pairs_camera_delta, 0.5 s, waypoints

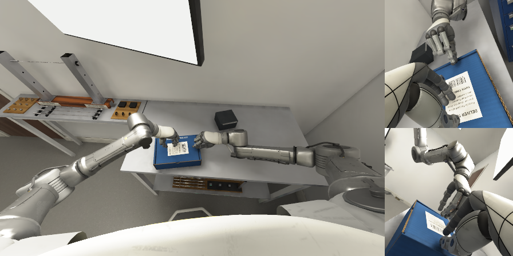R 20 101 742, -64 43 63, -76 -43 -48, 0, tips 17 40 134, 18 60 137, 7 47 73, -11 44 65. L -120 92 730, -4 61 79, -93 27 -26, 26, tips 15 -30 135, 25 -72 136, 7 -71 136, -11 -73 131. Base. Head -6 53. Camera 1533, 0 -60 -80

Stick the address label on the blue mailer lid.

R: position x=+48 y=-10 z=-33 rotation rx=-3.2 ry=+16.9 rz=+2.5 grip=+34 thumb thumb_x=-4 thumb_y=-25 thumb_z=+1 index index_x=-1 index_y=+25 index_z=-2 middle middle_x=+0 middle_y=+0 middle_z=+6 ring ring_x=+0 ring_y=-1 ring_z=+6 | L: position x=-81 y=+10 z=-44 rotation rx=+4.0 ry=-0.3 rz=-11.7 grip=+28 thumb thumb_x=-2 thumb_y=+13 thumb_z=+0 index index_x=+0 index_y=-13 index_z=+0 middle middle_x=+0 middle_y=-15 middle_z=+0 ring ring_x=+0 ring_y=-13 ring_z=+0 | base forward=+0 left=+0 turn_left=+0.0
